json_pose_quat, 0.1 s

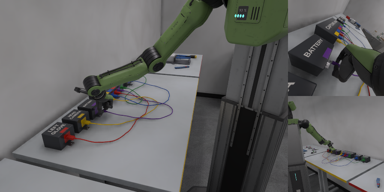R 365 -519 22, 2 -7 -100, -87 -49 2, 0, tips 17 37 105, 19 56 107, 7 45 63, -10 43 56. Base. Camera 789 290 517, -59 -69 -41, -76 65 -1
{"arm": {"position": [0.365, -0.519, 0.022], "rotation": [0.024, 0.864, -0.503, 0.024], "gripper": 0.000, "thumb": [0.017, 0.037, 0.105], "index": [0.019, 0.056, 0.107], "middle": [0.007, 0.045, 0.063], "ring": [-0.010, 0.043, 0.056]}, "base": [0.000, 0.000, 0.000]}

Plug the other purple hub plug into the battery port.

{"arm": {"position": [0.369, -0.525, 0.022], "rotation": [0.021, 0.862, -0.506, 0.023], "thumb": [0.021, 0.058, 0.093], "index": [0.025, 0.033, 0.086]}}
